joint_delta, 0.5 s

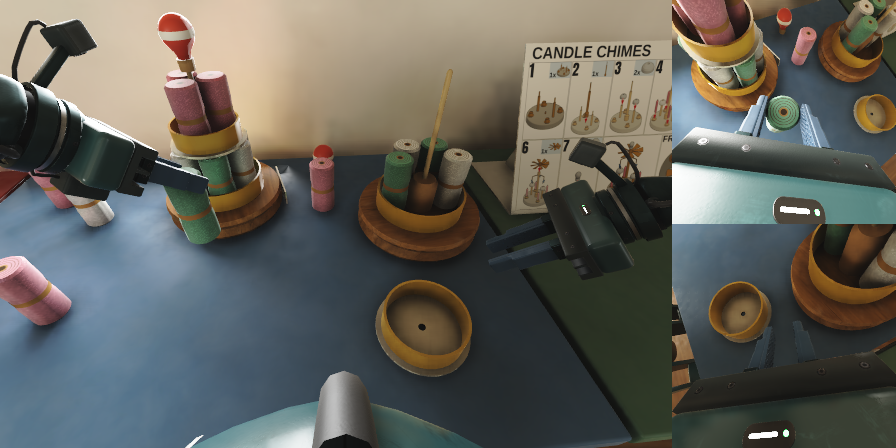R joints 77 82 -77 122 -61 56 -47, 390 -216 82, 17 69 -71, 97 -23 1, 26. L joints 110 76 -89 135 -93 61 30, 419 198 183, 59 -39 -71, -56 -83 -1, 45. Torso joints 260. Base. Head 1 43. Camera 112 2 393, 73 2 -68, 2 -100 0

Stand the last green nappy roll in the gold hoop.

R480517493507521506444500 L520227512464414542743496 T501 B500500500
